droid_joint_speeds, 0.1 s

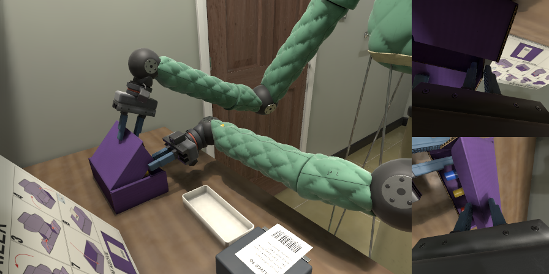R joints 16 24 -7 106 28 -94 91, 783 -347 153, 39 9 -92, 89 22 40, 34. L joints 34 -4 -77 78 -48 -89 92, 742 -252 100, 95 26 -17, -27 96 -4, 16. Torso joints 880. Base. Camera 804 375 451, -31 -85 -42, -93 36 -6

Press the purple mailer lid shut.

[0.01, 0.00, -0.01, 0.00, 0.00, -0.01, 0.00, 0.71, -0.04, 0.37, -0.18, 0.63, 0.10, -0.02, -0.15, 0.85, -0.006, 0.000, 0.000, 0.00]
